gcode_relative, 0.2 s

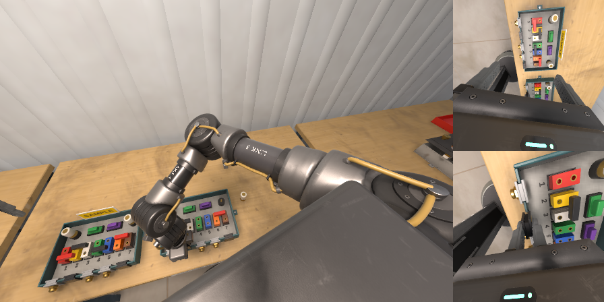R 302 40 85, 0 0 -100, 96 -26 0, 16. L 430 371 373, 0 0 -100, 84 -54 0, 110. Base. Head -28 49. Camera 119 -36 757, 58 -31 -75, -48 -88 0

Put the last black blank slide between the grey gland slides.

T1 G91 G1 X-0.6 Y-0.4 Z-4.7 A0.0 B0.0 C0.0 S0.0
